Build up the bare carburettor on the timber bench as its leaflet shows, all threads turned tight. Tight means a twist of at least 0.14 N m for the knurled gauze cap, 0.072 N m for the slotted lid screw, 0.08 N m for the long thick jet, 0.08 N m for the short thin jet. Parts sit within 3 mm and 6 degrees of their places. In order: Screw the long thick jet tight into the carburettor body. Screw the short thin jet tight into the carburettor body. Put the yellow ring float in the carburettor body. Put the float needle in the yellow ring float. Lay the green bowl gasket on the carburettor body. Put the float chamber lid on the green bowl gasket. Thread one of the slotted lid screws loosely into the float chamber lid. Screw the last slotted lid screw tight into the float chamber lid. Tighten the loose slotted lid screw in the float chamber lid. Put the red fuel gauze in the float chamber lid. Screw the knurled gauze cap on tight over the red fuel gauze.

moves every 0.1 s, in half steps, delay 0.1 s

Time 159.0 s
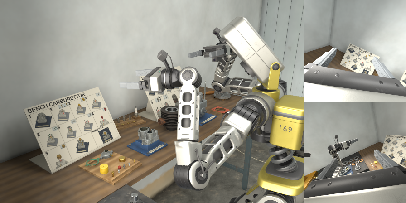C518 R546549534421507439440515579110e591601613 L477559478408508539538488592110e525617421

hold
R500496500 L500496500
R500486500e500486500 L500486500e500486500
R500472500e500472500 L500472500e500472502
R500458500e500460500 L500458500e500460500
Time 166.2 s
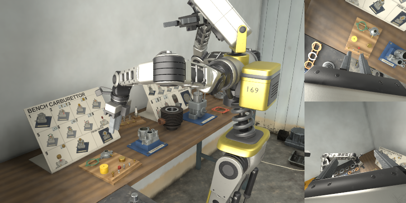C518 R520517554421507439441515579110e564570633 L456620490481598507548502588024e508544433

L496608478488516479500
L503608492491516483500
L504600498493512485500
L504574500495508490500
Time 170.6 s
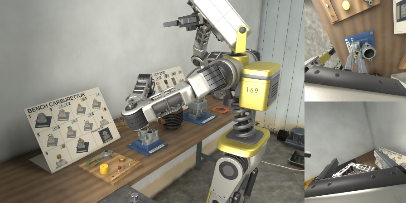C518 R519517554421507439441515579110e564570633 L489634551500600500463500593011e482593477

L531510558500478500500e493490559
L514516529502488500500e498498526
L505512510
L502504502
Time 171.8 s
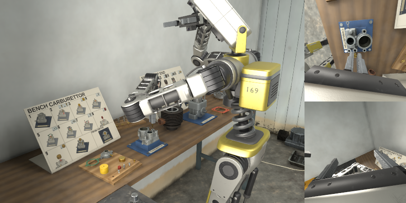C518 R519517554421507439441515579110e564570633 L495637562500600500450500586011e480592492

L502512500
L502510500
L500510500
L500510500
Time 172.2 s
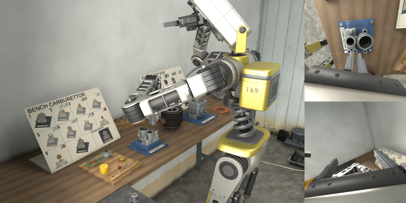C518 R519517554421507439441515579110e564570633 L496639561500600500450500586011e480593491

L500510500
L500508500
L500508500
L500510500
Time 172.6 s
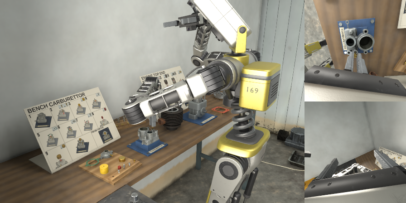C518 R519517554421507439441515579110e564570633 L496641561500600500450500586011e481594491

L500510500
L500510500
L500510500
L500510500
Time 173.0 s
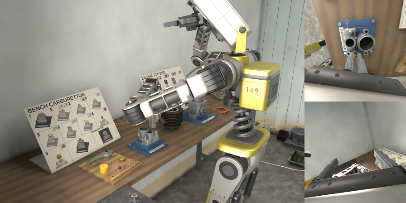C518 R519517554421507439441515579110e564570633 L496643562500600500450500586011e481595491

L500508500
L500506500
hold
hold
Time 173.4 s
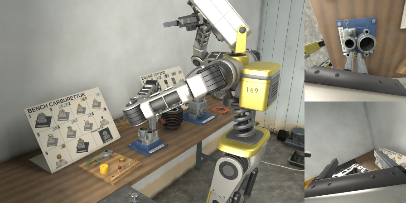C518 R519517554421507439441515579110e564570633 L496645562500600500450500586011e481596491

L500502500500548500500
L500502500500596500500
L500502498500614500500
L500502498500614500500
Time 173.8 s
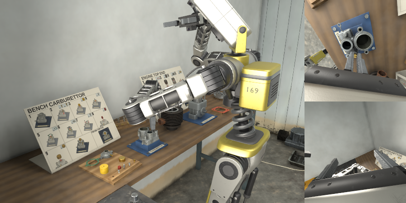C518 R520517554421507439441515579110e564570633 L496645562500600500483500599011e481594491

L500502498500614500500
L500502498500614500500
L500502498500614500500
L500502498500616500500
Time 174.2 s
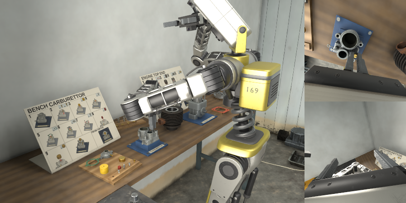C518 R520517554421507439441515579110e564570633 L496645562500600500572500570011e479589491

L500502498500616500500
L500502498500614500500e494478504
L500502498500614500500
L500502498500614500500
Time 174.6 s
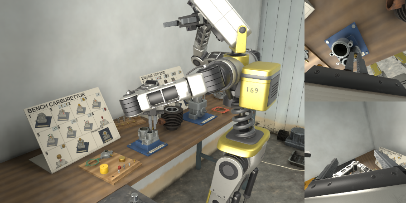C518 R520517554421507439441515579110e564570633 L496645562500600500600500500011e478586492

L500502498500614500500
L500502498500616500500
L500502498500616500500
L500502498500614500500
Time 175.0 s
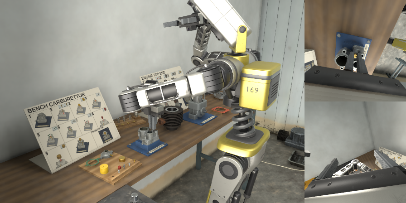C518 R520517554421507439441515579110e564570633 L496645562500600500565500424011e477583492

L500502498500614500500
L500502498500616500500
L500502498500616500500
L500502498500614500500
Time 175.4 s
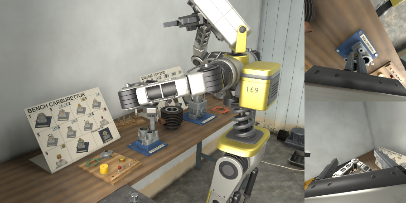C518 R520517554421507439441515579110e564570633 L496645562501600500483500401011e477581492

L500502498500614502500
L500502498500616502500
L500502498500616500500e496480504
L500502498498606500500
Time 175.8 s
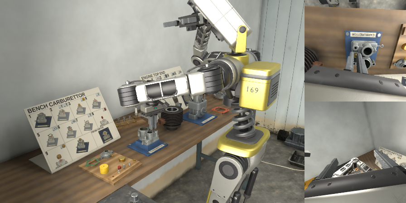C518 R520517554421507439441515579110e564570633 L496645562500600501414500449011e476578493

L500502498498566500500
hold
L500502500500504500500
hold
